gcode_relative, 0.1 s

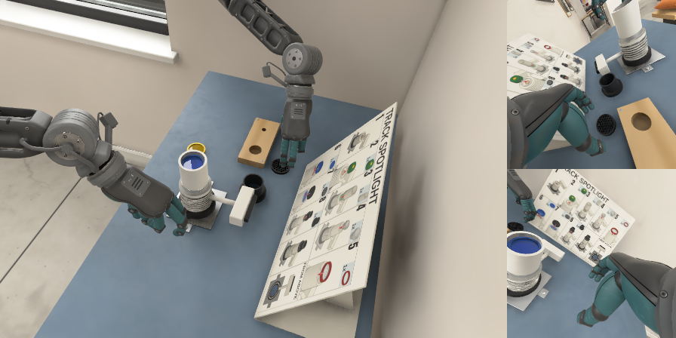R 543 -267 148, 0 1 -100, 97 23 0, 70, tips 15 4 124, 24 89 125, 6 89 125, -10 40 66. L 620 106 56, 0 1 -100, -49 87 1, 66, tips 15 -6 125, 23 -87 125, 6 -88 125, -10 -40 66. Base. Camera 893 -536 788, -32 56 -76, 84 54 4

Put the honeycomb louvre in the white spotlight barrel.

T1 G91 G1 X0.0 Y0.0 Z0.0 A0.0 B0.0 C0.0 S70.3
T2 G91 G1 X0.0 Y0.0 Z0.0 A0.0 B0.0 C0.0 S66.3
